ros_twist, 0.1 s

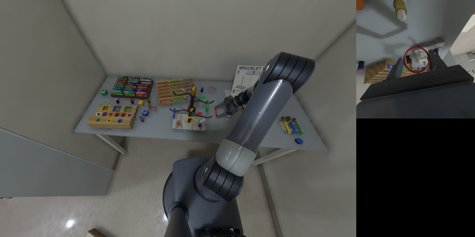R 479 -122 92, 4 62 -78, -100 6 0, 69. Base. Camera 11 152 742, 54 -1 -84, -1 -100 0

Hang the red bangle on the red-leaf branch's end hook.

twist: {linear: {x: -0.104, y: 0.026, z: 0.022}, angular: {x: 0.63, y: -0.03, z: -0.05}}
gripper: {position: 0.063}
cmd_vel: {linear: {x: 0.000, y: 0.000}, angular: {z: 0.00}}
